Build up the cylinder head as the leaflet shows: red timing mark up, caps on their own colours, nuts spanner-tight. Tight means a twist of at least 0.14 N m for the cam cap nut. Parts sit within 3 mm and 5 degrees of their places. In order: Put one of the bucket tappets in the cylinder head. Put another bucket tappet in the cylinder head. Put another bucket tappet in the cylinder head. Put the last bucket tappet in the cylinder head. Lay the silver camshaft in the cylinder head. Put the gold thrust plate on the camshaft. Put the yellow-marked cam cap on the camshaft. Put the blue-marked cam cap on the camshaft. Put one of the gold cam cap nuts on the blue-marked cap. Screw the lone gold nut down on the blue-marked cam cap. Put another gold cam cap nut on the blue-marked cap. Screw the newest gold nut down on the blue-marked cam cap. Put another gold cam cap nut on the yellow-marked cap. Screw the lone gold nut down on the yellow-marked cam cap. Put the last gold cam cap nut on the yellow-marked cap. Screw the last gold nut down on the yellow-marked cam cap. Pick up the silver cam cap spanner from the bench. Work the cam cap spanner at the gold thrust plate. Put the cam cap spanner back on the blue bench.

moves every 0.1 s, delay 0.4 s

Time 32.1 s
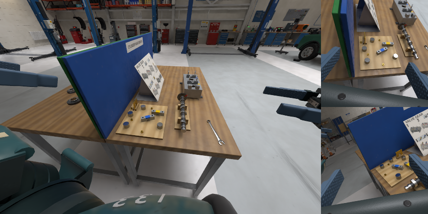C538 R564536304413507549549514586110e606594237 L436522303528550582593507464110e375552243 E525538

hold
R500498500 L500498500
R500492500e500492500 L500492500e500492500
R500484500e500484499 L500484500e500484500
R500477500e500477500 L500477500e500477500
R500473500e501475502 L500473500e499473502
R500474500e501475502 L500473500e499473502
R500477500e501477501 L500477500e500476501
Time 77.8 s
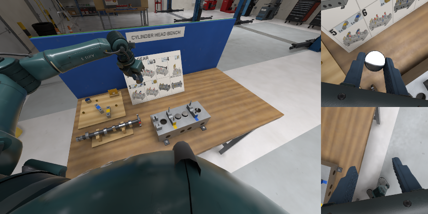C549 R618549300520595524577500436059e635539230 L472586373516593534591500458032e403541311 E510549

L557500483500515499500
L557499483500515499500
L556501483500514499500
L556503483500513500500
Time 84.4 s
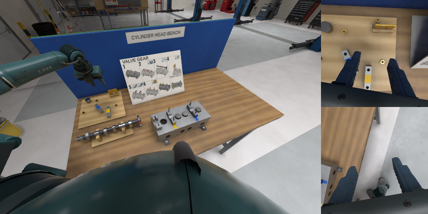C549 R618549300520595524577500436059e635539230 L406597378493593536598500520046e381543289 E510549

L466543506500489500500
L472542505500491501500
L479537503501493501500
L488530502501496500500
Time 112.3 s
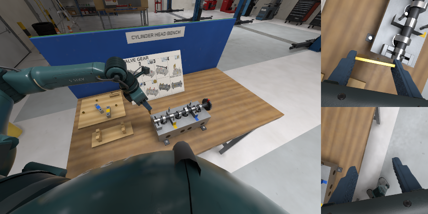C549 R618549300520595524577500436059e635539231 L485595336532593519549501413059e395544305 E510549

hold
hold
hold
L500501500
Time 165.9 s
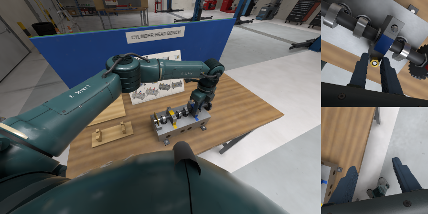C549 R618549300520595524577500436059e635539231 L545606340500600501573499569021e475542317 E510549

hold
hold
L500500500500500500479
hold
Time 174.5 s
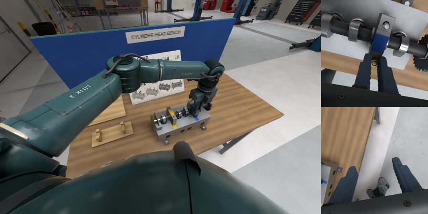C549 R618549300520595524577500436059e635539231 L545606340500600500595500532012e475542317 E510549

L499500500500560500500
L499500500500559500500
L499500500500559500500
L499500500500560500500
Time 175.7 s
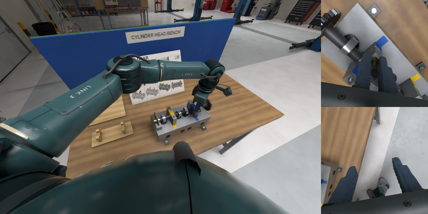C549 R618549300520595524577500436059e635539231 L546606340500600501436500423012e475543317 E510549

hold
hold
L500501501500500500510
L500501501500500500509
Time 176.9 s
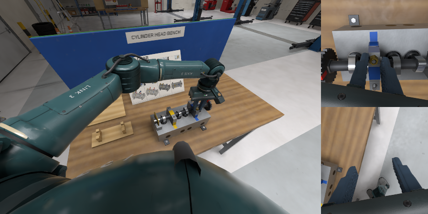C549 R618549300520595524577500436059e635539231 L545604340500600501401500487021e475543317 E510549

L447500524495471498500
L448500523495469498500
L449500524496466498500
L448500525496464497500
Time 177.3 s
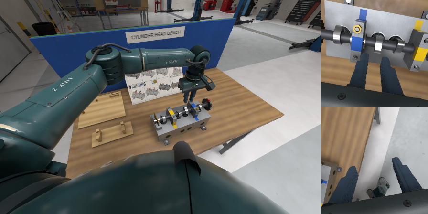C549 R618549300520595524577500437059e635539231 L530597347502600498407501463021e462538321 E510549

L449500525496464496504
L449500526497463495500
L451500526498463494500
L452500525498463494500
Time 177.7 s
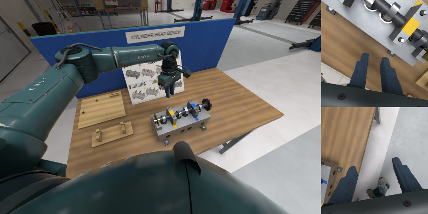C549 R618549300520595524577500437059e635539231 L508597356508599494434501425021e442539323 E510549

L452500525499462494500e464498488
L452499525500462495500
L452499526501462495500
L451500526502462495500
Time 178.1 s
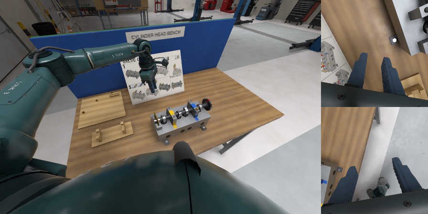C549 R618549300520595524577500436059e635539231 L487597367519598497482501402025e423541320 E510549

L451500527503463495500
L450499527504462495500
L449500527504462496500
L447501527504463496500
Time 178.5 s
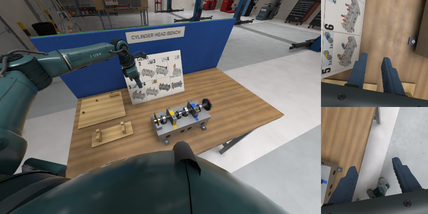C549 R618549300520595524577500436059e635539231 L464597378526596512543500410025e405541312 E510549

L446506527505463497500
L447514526506463498500
L450524524505464499500
L454533522505466500500
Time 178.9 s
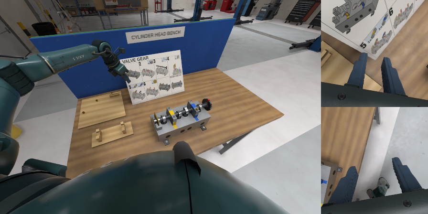C549 R618549300520595524577500436059e635539231 L446597388521593529580500440025e399541308 E510549

L459541519505468500500
L464545516505469501500
L468546513505473501500
L473543512504477502500
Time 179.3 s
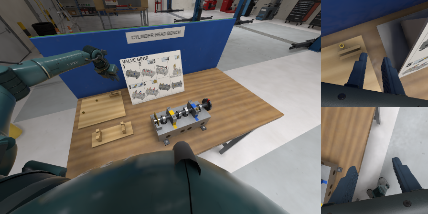C549 R618549300520595524577500436059e635539231 L424604398505590543599500488025e396543305 E510549

L479538509503483502500
L488531505502490501500
L494522502
L499510501500499500500
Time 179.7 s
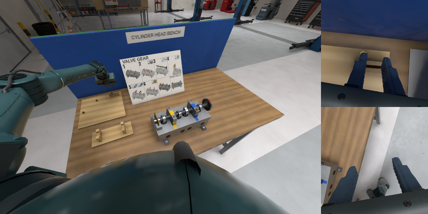C549 R618549300520595524577500436059e635539231 L408622405486587547595500530025e401551308 E510549

hold
hold
hold
hold
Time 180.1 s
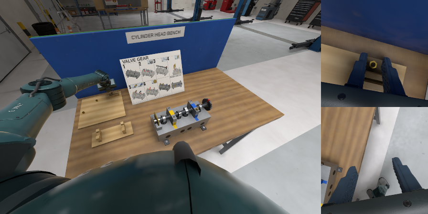C549 R618549300520595524577500436059e635539231 L403633407478586547591500542025e410559311 E510549

L500505500500502500500
L500511500500504500500
L500513500500504500500
L500510501500504500500
L500505501
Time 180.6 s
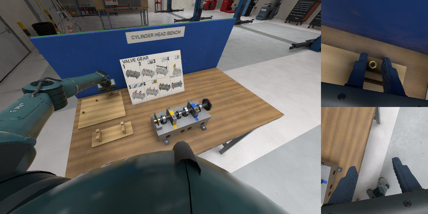C549 R618549300520595524577500436059e635539231 L403633407478586546591500542025e410559312 E510549

hold
hold
L500500500500500500475
hold
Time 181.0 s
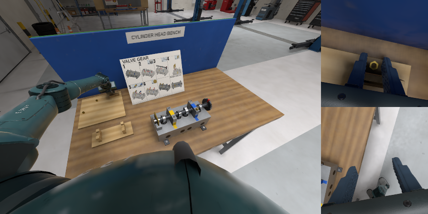C549 R618549300520595524577500436059e635539231 L403637407481586548593500536025e412562312 E510549

hold
hold
hold
hold
L502486499
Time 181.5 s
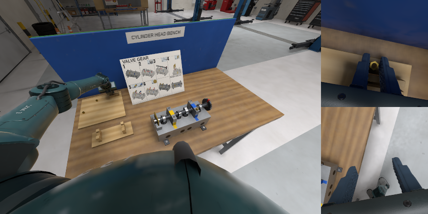C549 R618549300520595524577500436059e635539231 L403638407481586548593500536013e412562312 E510549

L505471498e481477497
L513458495500501501500
L523453491500502500500
L529451489500502500500
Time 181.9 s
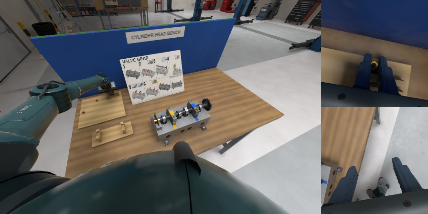C549 R618549300520595524577500436059e635539231 L404637407481586548593500536012e412562312 E510549

L532451488500503500500
L536455487499503500500
L539459486499503500500
L545468483500503500500
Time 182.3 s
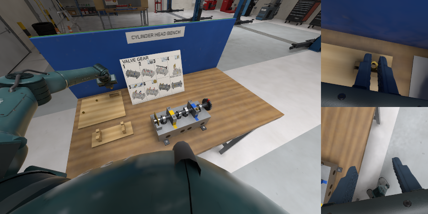C549 R618549300520595524577500436059e635539231 L410620404482585549594500535012e403551310 E510549

L550477481500504500500
L553486480500504500500
L555493479499504499500
L556498479499504500500e518495512
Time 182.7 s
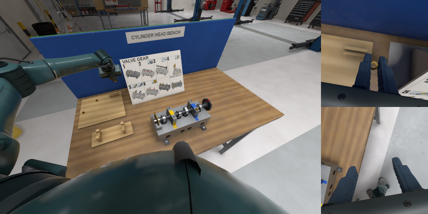C549 R618549300520595524577500436059e635539231 L426602399484586549595500531012e399542308 E510549

L556499479500504500500
L556499478500504500500
L555500478500504500500
L555500478500504500500
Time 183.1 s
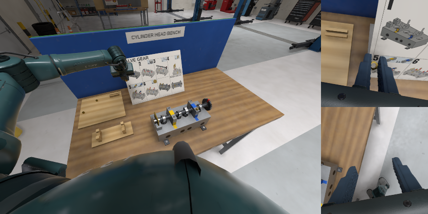C549 R618549300520595524577500436059e635539231 L448597390487586550597500526012e402540310 E510549

L555499478499504499500
L555499479499504499500e535498512
L555499479500504500500e539497511
L555499479500504500500
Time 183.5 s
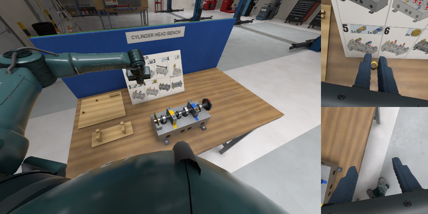C549 R618549300520595524577500436059e635539231 L474596380490585551598501519012e415539317 E510549

L555499478500504500500
L555499478500503500500
L555499478500503500500
L555499478500503500500
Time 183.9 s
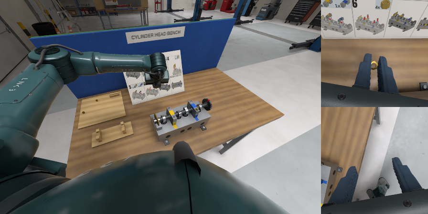C549 R618549300520595524577500436059e635539231 L495596373492586551599500514012e427539321 E510549

L554500478500503499500
L550502480500503499500
L544505482
L529512488
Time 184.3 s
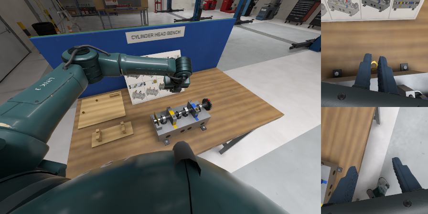C549 R618549300520595524577500436059e635539231 L518595364495586551600501510012e445539323 E510549

L514517494
L504512499
L501505499
hold
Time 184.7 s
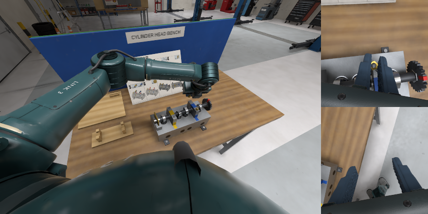C549 R618549300520595524577500436059e635539231 L538597357496586551600500507012e464541320 E510549

hold
hold
L500502500
L500504500
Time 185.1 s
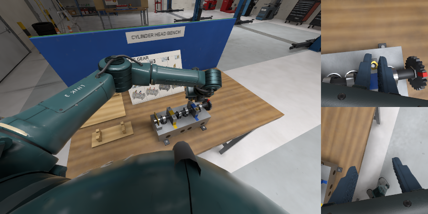C549 R618549300520595524577500436059e635539231 L540601356497586551600500507012e468544319 E510549

L500506500
L500506500
L500506500
L500505500501500501500
L500500500500500500500
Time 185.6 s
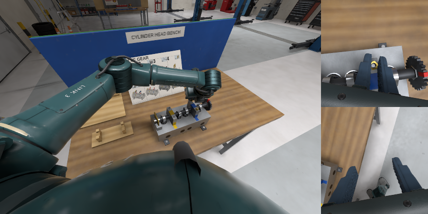C549 R618549300520595524577500436059e635539231 L540602356497586551600500507012e468544319 E510549

hold
hold
hold
hold
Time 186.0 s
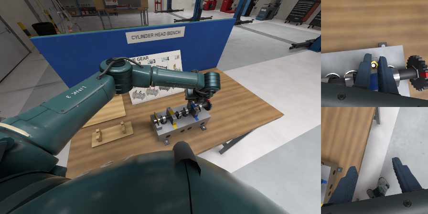C548 R618549300520595524577500436059e636539231 L540603356497585552600500506012e469545319 E510549

hold
L500500500500512500500
L501500501500525500500
L502500501500535500500
L503500500501540500500
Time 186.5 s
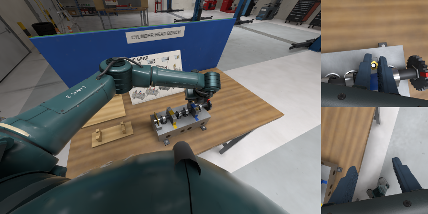C549 R618549300520595524577500436059e635539231 L540603356497586552600500506012e468545319 E510549

L503500500501543500500
L502500499501542500500
L502499500501538500500
L501499500501531500500
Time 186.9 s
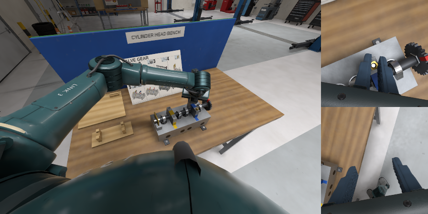C549 R618549300520595524577500437059e635539231 L541603355516586549595500469012e461545321 E510549

L501499501501518499500
L500499501
hold
hold
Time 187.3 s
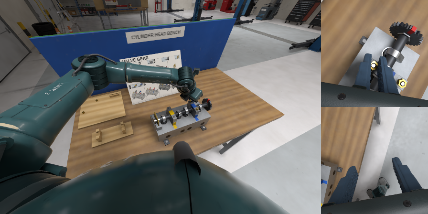C549 R618549300520595524577500436059e635539231 L542603354540586533563500423012e448545323 E510549

L500499502501500500510
L500499502501500500509
hold
hold
L499501499497489503500
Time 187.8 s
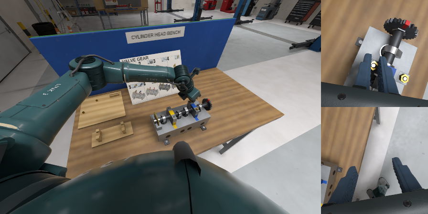C549 R618549300520595524577500436059e635539231 L542604354543585528555500416012e446546323 E510549

L498502500493471508500e527488499
L498501500489458510500
L497500500487452510500
L496501499486452507500
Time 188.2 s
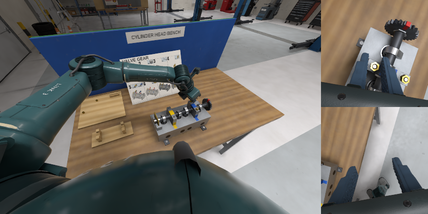C549 R618549300520595524577500436059e635539231 L542603355543585529555501416021e446545323 E510549

L497501497485452504500
L498502497484452502500
L499502497484452500500
L500502497485452497500
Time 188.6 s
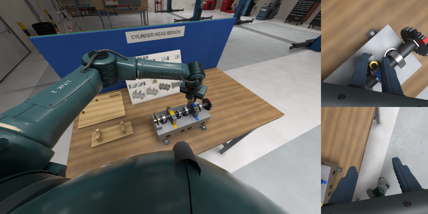C549 R618549300520595524577500436059e635539231 L541603355516593532590500456021e460541322 E510549

L500501497488452494500
L500501499492452495500
L500501500496453498500
L501500500499463499500
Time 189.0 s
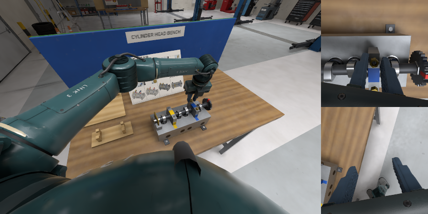C549 R618549300520595524577500436059e635539231 L540604354496599514597500524021e473543318 E510549

L500500500500481500500
hold
L500500500
hold
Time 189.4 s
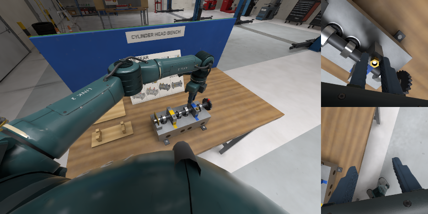C549 R618549300520595524577500436059e636539231 L540604353499600500559501581021e476545316 E510549

L500500500500500500479
L500500500
hold
hold
hold
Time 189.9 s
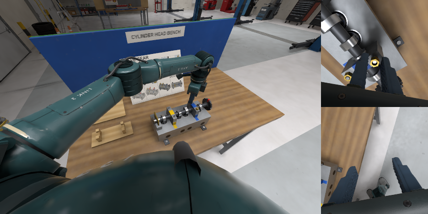C549 R618549300520595524577500436059e635539231 L540604353500600500545501589021e475545316 E510549

hold
L500500500500513500500
L500500500500536500500
L500500500500554499500
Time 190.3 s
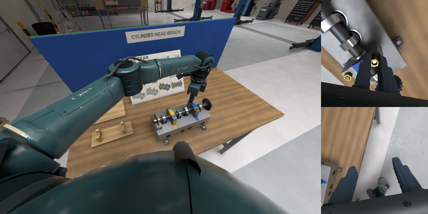C549 R618549300520595524577500436059e635539231 L540604353500600500545500589012e475545316 E510549

L500500500500560499500
L500500500501561499500
L500500500501561499500
L500500500500561499500
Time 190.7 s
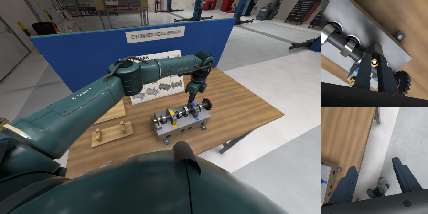C549 R618549300520595524577500436059e635539231 L540604353499600500571501570012e476545316 E510549

L500500500500561499500
L500500500500561499500
L500500500500561499500
L500500500500561499500
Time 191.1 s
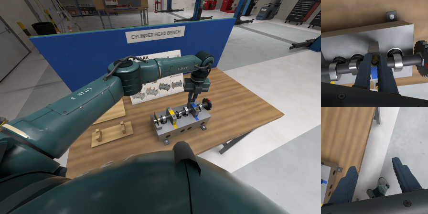C549 R618549300520595524577500436059e635539231 L540604353500600500599500490012e475545317 E510549

L500500500500561499500
L500500500500561499500
L500500500500561499500
L500500500500561499500
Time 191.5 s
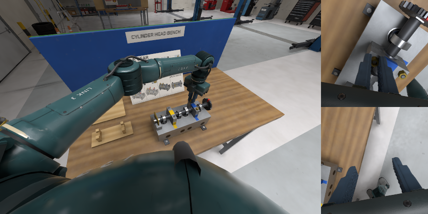C549 R618549300520595524577500436059e635539231 L540604353499600500555500417012e475545316 E510549

L500500500500561499500
L500500500500561499500
L500500500500561499500
L500500500500561499500
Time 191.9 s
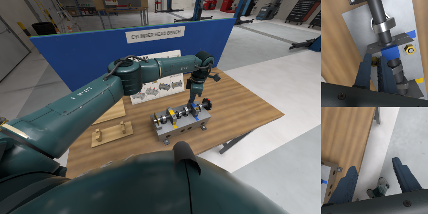C549 R618549300520595524577500436059e635539231 L540604353500600500471500404012e475544316 E510549

L500500500500560499500
L500500500500560499500
L500500500500561499500
L500500500500548499500
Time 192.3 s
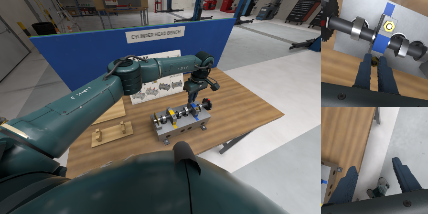C549 R618549300520595524577500436059e635539231 L540604353500600500408500461012e475544317 E510549

L500500500500525499500
hold
hold
L500500500500500500510
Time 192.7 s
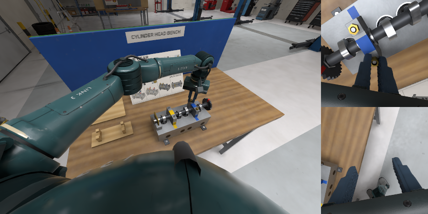C549 R618549300520595524577500436059e635539231 L540604353500600500410500544012e475544317 E510549

L500500500500500500509
hold
hold
L500500500500496500500
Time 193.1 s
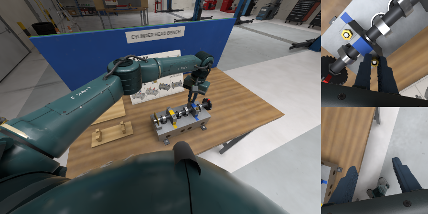C549 R618549300520595524577500436059e635539231 L540604353500600500417500555012e475544317 E510549

L500500500500476500500
L500500500500453500500
L500500500500441500500
L500500500499440500500
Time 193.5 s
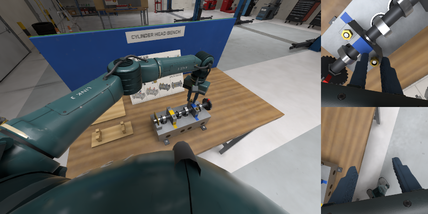C549 R618549300520595524577500436059e635539231 L540604353500600500416500555021e475544317 E510549

L500500500499440500500
L500500500500439501500
L500500500500440501500
L501500500500440501500
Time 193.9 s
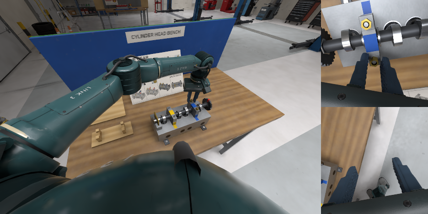C549 R618549300520595524577500436059e635539231 L540604353501600500402500482021e475544317 E510549

L500500500500439500500
L500500500500440500500
L500500501499440500500
L500500500499440500500
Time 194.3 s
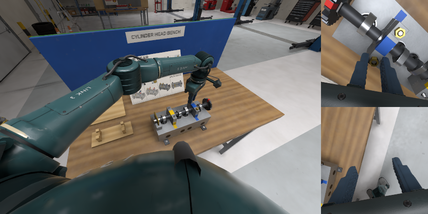C549 R618549300520595524577500436059e635539231 L540604353500600500441500419021e475544317 E510549

L500500499500439501500
L500500500500440501500
L500500500500440501500
L500500500499439500500
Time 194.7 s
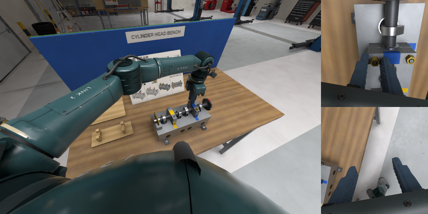C549 R618549300520595524577500436059e635539231 L540604354500600500525500403021e475544317 E510549

L500500500500439500500
L500500500500440501500
L500500500499440501500
L500500500499440500500
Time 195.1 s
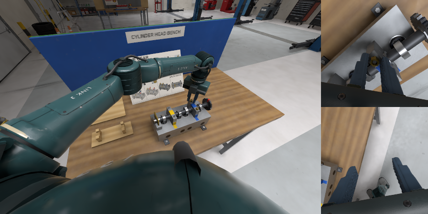C549 R618549300520595524577500436059e635539231 L540604353500600500590501457021e475544317 E510549

L500500500500440501500e501504499
L499500500500440501500
L500500499499440501500
L500500500500444500500
